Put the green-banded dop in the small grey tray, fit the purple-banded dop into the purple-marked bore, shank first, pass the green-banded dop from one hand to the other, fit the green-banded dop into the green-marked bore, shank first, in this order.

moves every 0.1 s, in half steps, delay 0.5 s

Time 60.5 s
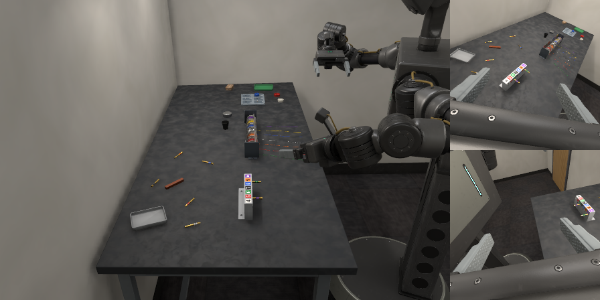C530 R601625600496537407400497503110e644637696 L543626459458544580589501546110e641598401

hold
R500496500 L500496500
R500488500e500488500 L500488500e500488500
R500474500e500474500 L500474500e500474500
R500462500e500462500 L500462500e500462500
R501452502e498454501 L502452499e500456500
R501448502e497452500 L500448500e500454500
R500448500e497452500 L500448500e500454500
R500454500e500454500 L501454502e500456500
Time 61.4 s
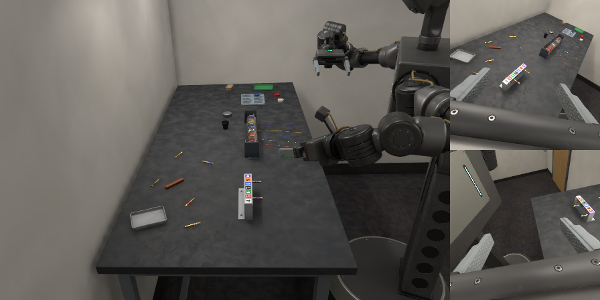C530 R601623600496537407400497503110e644637696 L543625459458544580589501546110e641597401

R500456500e500456500 L501456502e500454500
R500456500e500456500 L500456500e500454500
R502456499e500456500 L500456500e500456500
R500456500e500456500 L500454500e500456500
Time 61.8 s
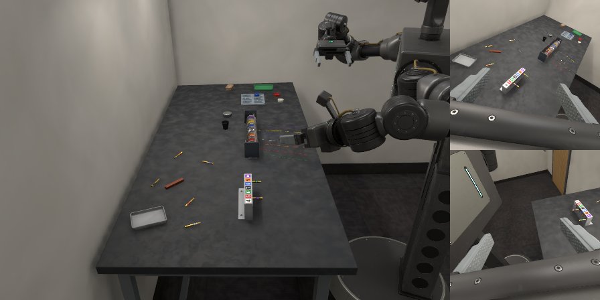C530 R601613600496537407400497503110e644628696 L543615459458544579589501546110e641588401

R500456500e500456500 L500456500e500456500
R500456500e500456500 L500456500e500456500
R501460502e503458500 L500460500e500458500
R501458502e503458500 L500458500e500458500
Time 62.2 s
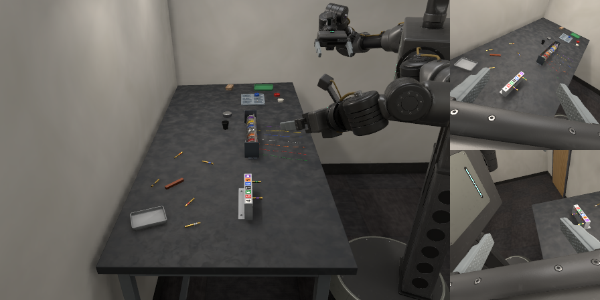C530 R601604600496537407400497503110e644618695 L543606459458544580589501546110e641579401

R500456500e500458500 L501456502e500458500
R500458500e500458500 L501458502e500458500
R500464500e502462499 L500464500e500458500
R500472500e504466499 L500472500e500462500
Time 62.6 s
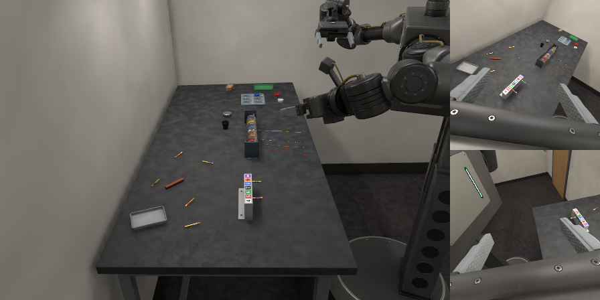C530 R601595600496537407400497503110e644609696 L543596459458544580589501546110e641570401

R500484500 L500484500e500476500
hold
hold
R500498500
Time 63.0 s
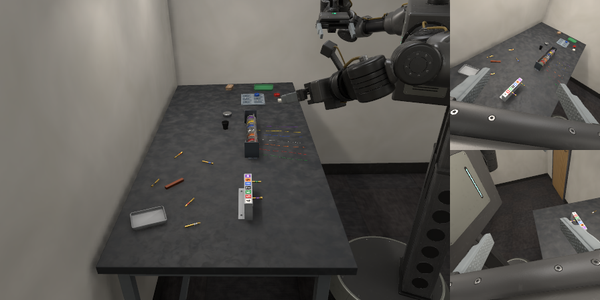C530 R601586600496537407400497503110e644600696 L543588459458544580589501546110e641561401

hold
hold
B500500501
B502500507
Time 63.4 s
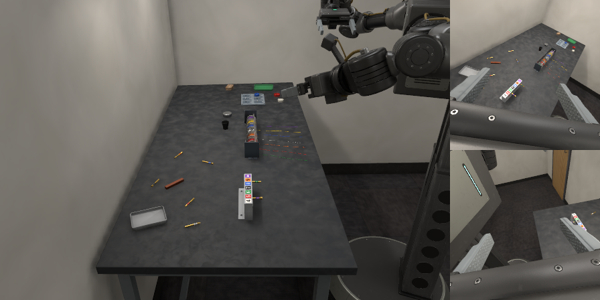C530 R601584600496537407400497503110e644596696 L543585459458544580589501546110e641556401

B505500517
B509500530
R496500498 L498500497 B512500541
B515501551
L500500497 B518501560
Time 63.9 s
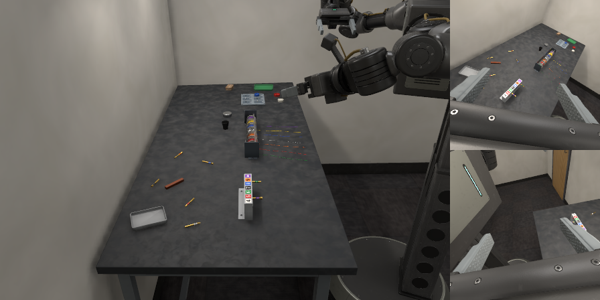C530 R601583600496537407400497503110e644596696 L543585459458544580589501546110e641556401

B520501567
L502500499 B522501572
R499500498 B523502576
B523502578
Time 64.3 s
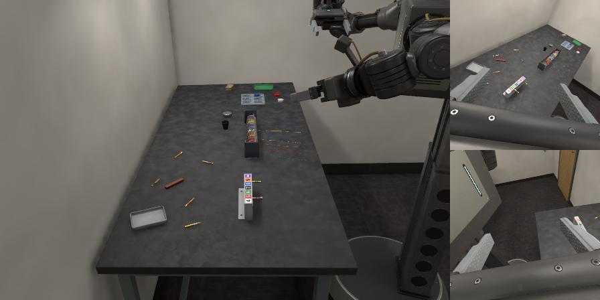C530 R593583594506537407400497493110e621596692 L549585448450544575584501555110e654556400

B523502578
B523502575
B522502571
B520501566
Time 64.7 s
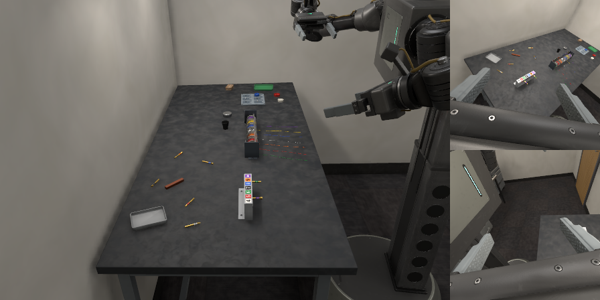C530 R576583579524537410404497473110e583596680 L564585427436544563571501571110e677556402

B518501558
B515501551
B512501542
R502498503 L501498502 B509501531
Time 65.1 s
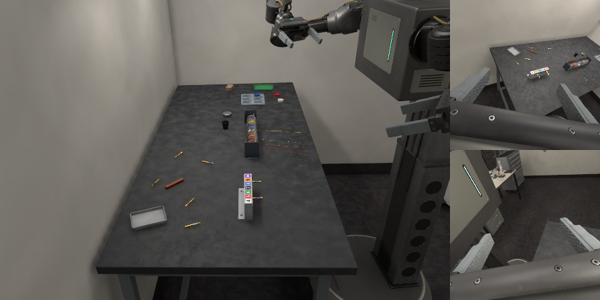C530 R562583558545537419413497451110e545596659 L585585407423544547552501585110e701556409

L500498503 B506500518
hold
B505500491
R501500504 L500498503 B512500476
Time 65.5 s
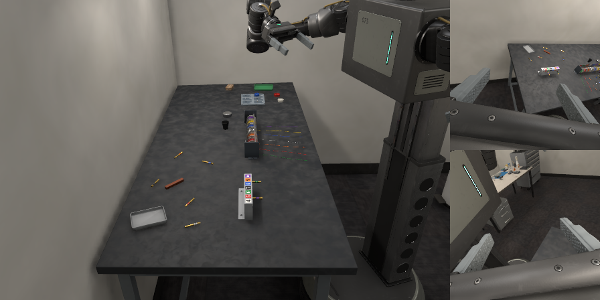C530 R555583541558537427422497437110e523596639 L603585396416544533537501593110e716556417

L493500500 B520500460
B526499447
L486502500 B531498435
R492502503 B534498429
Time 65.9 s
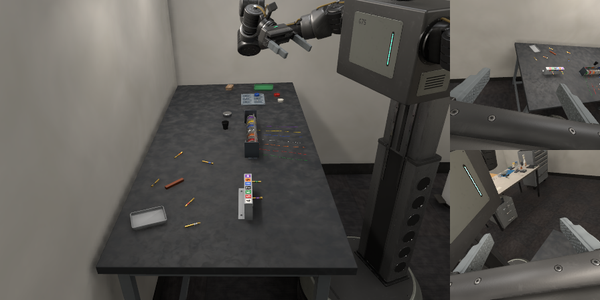C530 R553583536561537430425497433110e519596635 L608585393415544529533501594110e719556419

B536498429
L502498503 B535498430
B532498436
B527498444
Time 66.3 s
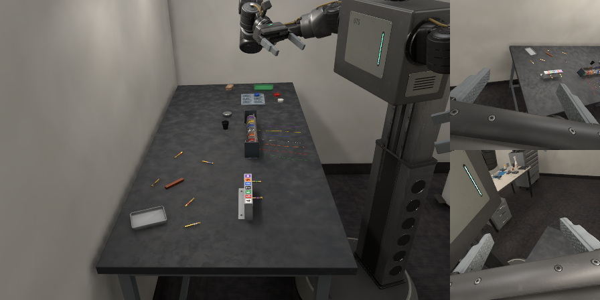C530 R546583543553537424419497442110e521596645 L585585396418543538542501591110e697556409

B521499459
L509498499 B514499474
B506500489
L512498496
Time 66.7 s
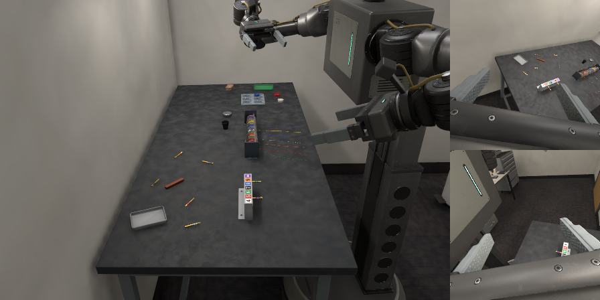C530 R532583561536537415409497460110e530596665 L539585408428544554560501580110e652556397

R507498495
hold
L496500501
hold
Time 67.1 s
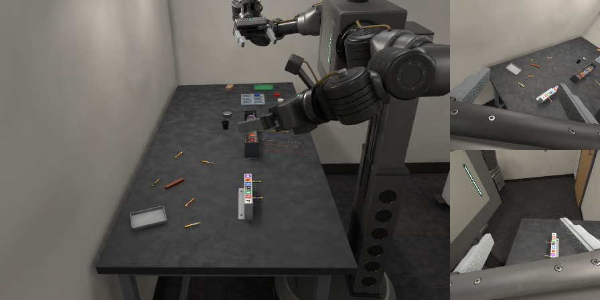C530 R524584573524537410404497473110e538596677 L511585421436544563571501571110e622556395

hold
R503498500
hold
hold
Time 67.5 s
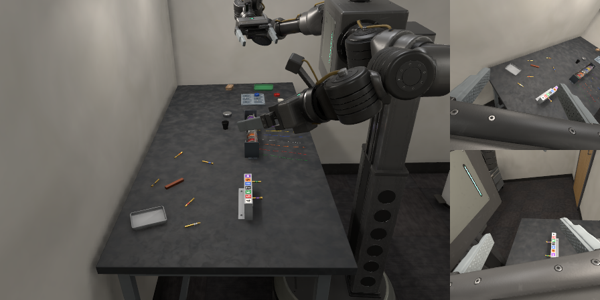C530 R526583572524537410404497473110e537596676 L513585420436544563570501571110e623556395

hold
R496524505500504497460 L495520513500498497460
R494550509502510496460 L491544526499496496460
R493578515503514493460 L489570540500494493460
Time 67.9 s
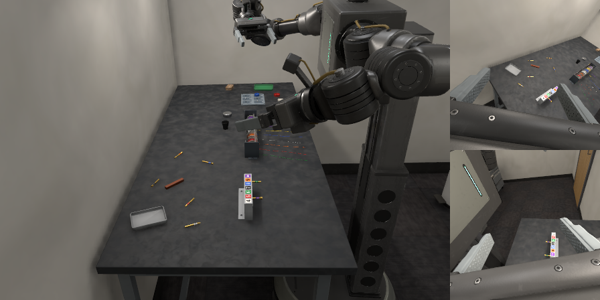C530 R525583573525537410404497472110e537596676 L512585420436544563571501571110e623556395

R490596517503518490500 L489586547500494490460
R488608518503520490460 L488596552500492490460
R488612518505522489460 L485600555499492488461
R491610519506524488464 L485598552499492488500e461524483
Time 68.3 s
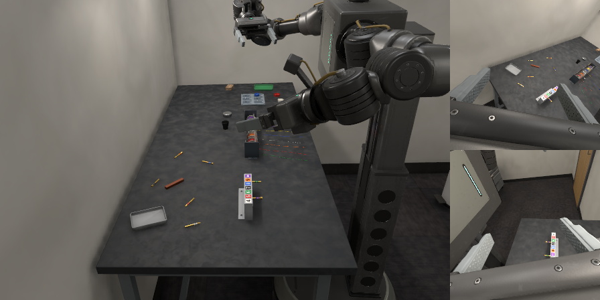C530 R525586573523537410403498474110e540599678 L512588422436544563570500572105e622557394

R493608517505528487500 L485600552499492488500
R494602516507532485500 L485598552500492490500
R498596514506534484500 L488598555499492488500
R499586513507534483500 L489596557499490488500
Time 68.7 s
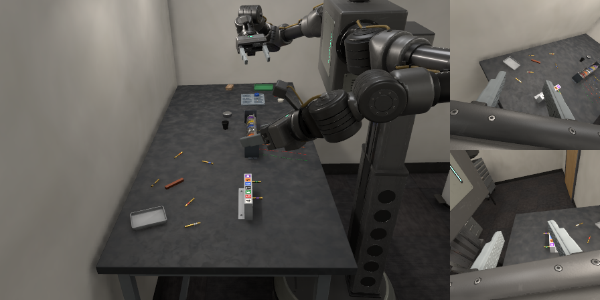C530 R523603576515538409401504485066e549607681 L510603430436548560567496574054e619559393

R501580512507534483500 L492596562499490488500
R501570512508534484500 L496592564500490486500
R502564510507536485500 L500590569500490486500
R504558509506536484500 L503586574498488484500
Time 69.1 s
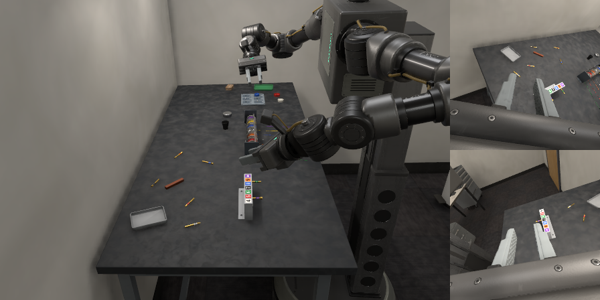C530 R521628580500541409401515507030e566618685 L506626442437553556562490578030e605565388

R506556508506534484500 L507582576498486484500
R506550508507534483500 L510576581499486481500
R507548507507534483500 L514572583501486480500
R507544507506534484500 L518568585501486480500
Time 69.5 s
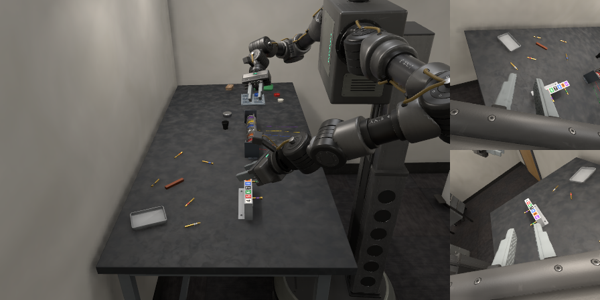C530 R521644582483546413408525531030e577623686 L504645455439559552555485582030e586570387

R509544506506534484500 L522566590499486481500
R510540508508536484500 L527560594498484480500
R510538508508534484500 L530554594499484478500
R510536508506534484500 L531550596499484478500
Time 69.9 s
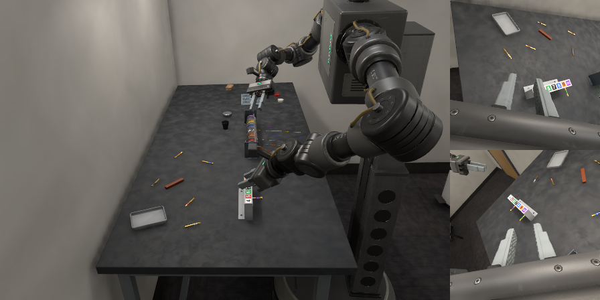C530 R522654583470552420420533551030e583627685 L505660469441566547546480586030e568578389

R510536508506534484500 L531550596499484478500e406568596
R512536506507534483500 L533550596499484478500
R512534506507534483500 L532550595499484478500e397536624
R512534506506534484500 L531546589499486478500e395516642
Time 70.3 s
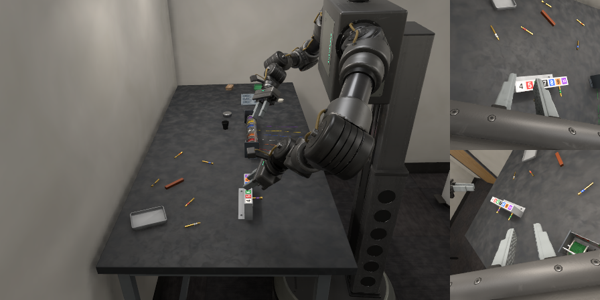C530 R524663585459560432440538570030e589631682 L510674487447574541534475591030e546594399

R513532505507534485500 L526542579499486481500e409512642
R515532507507532485500 L520532557498490487500e438508620
R513528505507530485500 L515522536498492490500e461508584
R511522505506524488500 L508512514e479502547
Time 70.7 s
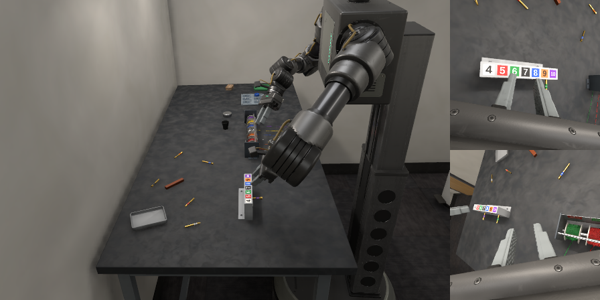C530 R527671586451569447467541585030e593637677 L517686510455583534517470594030e522610425

R506514501504516492500 Le489500520
R503508500502508496500
hold
hold
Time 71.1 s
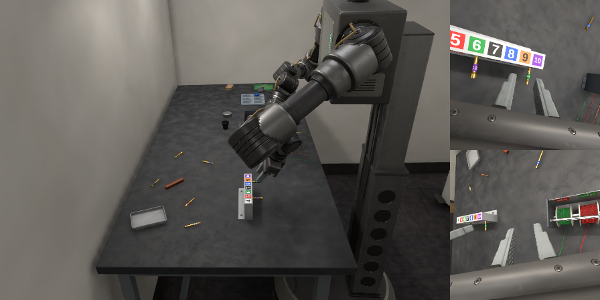C530 R529678588448577462492539592030e593642672 L522693525462587531506469595030e509613448

hold
hold
L496514505502500499500
R500500500 L492528510
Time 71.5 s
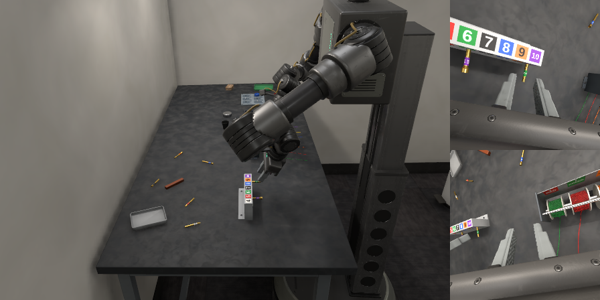C530 R530680588448580470503537593030e589642671 L522694526463588530504469595030e508613451

L490532510
L490528510
L492522510
L493516507
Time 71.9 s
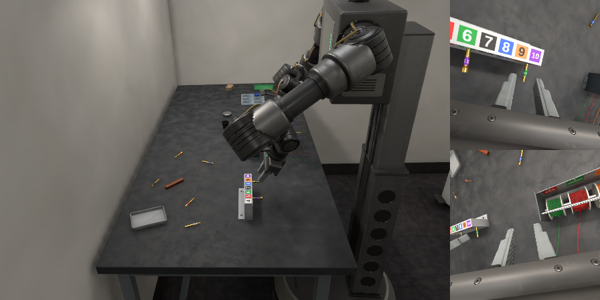C530 R530680588448580470503537593030e589642671 L522694526463588530504469595030e508613451

L495508503
hold
hold
L502500499500500500470
